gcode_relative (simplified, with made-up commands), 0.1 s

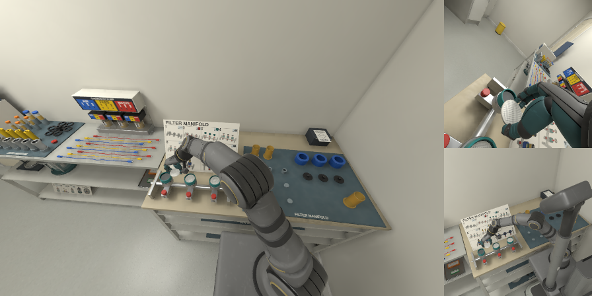R 392 434 965, 0 2 -100, 9 100 2, 43, tips 12 11 104, 18 67 106, 3 65 105. Base. Camera 19 169 1550, 68 8 -73, 11 -99 0

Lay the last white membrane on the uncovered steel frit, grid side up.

G91 G1 X0.4 Y11.4 Z-3.6 A-0.2 B0.1 C0.5 S27.7
